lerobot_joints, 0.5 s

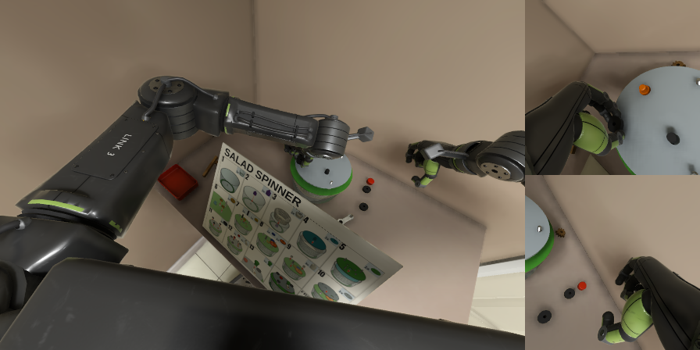R joints 82 81 -90 120 58 -56 49, 455 -349 166, 0 0 -100, 100 0 0, 30, tips 16 16 107, 16 77 108, 6 44 75, -10 40 66, -21 40 59. L joints 86 3 -99 94 52 -97 113, 473 -54 142, 0 0 -100, -93 -36 0, 18, tips 16 -29 124, 24 -62 125, 6 -62 125, -10 -40 62, -21 -39 56. Torso joints 447. Base. Head 9 56. Camera 93 7 604, 55 9 -83, 15 -99 0
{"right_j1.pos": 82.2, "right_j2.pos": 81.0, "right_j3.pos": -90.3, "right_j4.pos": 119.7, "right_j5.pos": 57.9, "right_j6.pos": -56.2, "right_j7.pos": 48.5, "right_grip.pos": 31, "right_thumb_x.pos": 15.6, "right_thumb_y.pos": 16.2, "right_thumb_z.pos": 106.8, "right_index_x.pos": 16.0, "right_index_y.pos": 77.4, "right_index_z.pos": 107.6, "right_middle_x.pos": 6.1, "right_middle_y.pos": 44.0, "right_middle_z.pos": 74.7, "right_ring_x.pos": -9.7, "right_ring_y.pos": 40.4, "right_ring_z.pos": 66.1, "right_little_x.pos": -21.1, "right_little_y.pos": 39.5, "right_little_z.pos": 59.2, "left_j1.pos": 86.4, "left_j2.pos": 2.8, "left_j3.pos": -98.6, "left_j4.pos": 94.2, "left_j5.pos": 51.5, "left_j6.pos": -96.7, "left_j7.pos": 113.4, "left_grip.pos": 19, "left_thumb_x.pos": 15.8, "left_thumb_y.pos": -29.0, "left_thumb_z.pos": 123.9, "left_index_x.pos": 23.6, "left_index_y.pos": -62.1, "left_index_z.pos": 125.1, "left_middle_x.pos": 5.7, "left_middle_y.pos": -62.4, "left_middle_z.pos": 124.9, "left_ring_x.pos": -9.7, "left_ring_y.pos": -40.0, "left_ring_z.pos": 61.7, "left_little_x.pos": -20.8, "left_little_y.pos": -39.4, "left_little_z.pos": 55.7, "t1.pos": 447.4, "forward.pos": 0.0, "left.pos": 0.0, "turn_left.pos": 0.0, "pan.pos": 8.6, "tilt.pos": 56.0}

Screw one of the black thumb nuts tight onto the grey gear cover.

{"right_j1.pos": 82.1, "right_j2.pos": 81.0, "right_j3.pos": -90.4, "right_j4.pos": 119.5, "right_j5.pos": 57.9, "right_j6.pos": -55.9, "right_j7.pos": 48.4, "right_grip.pos": 31, "right_thumb_x.pos": 16.2, "right_thumb_y.pos": 16.9, "right_thumb_z.pos": 106.9, "right_index_x.pos": 15.7, "right_index_y.pos": 77.7, "right_index_z.pos": 107.8, "right_middle_x.pos": 6.1, "right_middle_y.pos": 44.4, "right_middle_z.pos": 74.4, "right_ring_x.pos": -9.8, "right_ring_y.pos": 40.2, "right_ring_z.pos": 65.8, "right_little_x.pos": -20.8, "right_little_y.pos": 39.5, "right_little_z.pos": 59.2, "left_j1.pos": 90.4, "left_j2.pos": 19.1, "left_j3.pos": -103.1, "left_j4.pos": 102.8, "left_j5.pos": 54.7, "left_j6.pos": -54.5, "left_j7.pos": 59.6, "left_grip.pos": 3, "left_thumb_x.pos": 15.7, "left_thumb_y.pos": -47.9, "left_thumb_z.pos": 117.9, "left_index_x.pos": 22.4, "left_index_y.pos": -51.3, "left_index_z.pos": 122.2, "left_middle_x.pos": 5.8, "left_middle_y.pos": -53.4, "left_middle_z.pos": 121.9, "left_ring_x.pos": -9.7, "left_ring_y.pos": -41.0, "left_ring_z.pos": 57.2, "left_little_x.pos": -20.8, "left_little_y.pos": -39.9, "left_little_z.pos": 52.4, "t1.pos": 447.8, "forward.pos": 0.0, "left.pos": 0.1, "turn_left.pos": 0.0, "pan.pos": 8.6, "tilt.pos": 56.0}
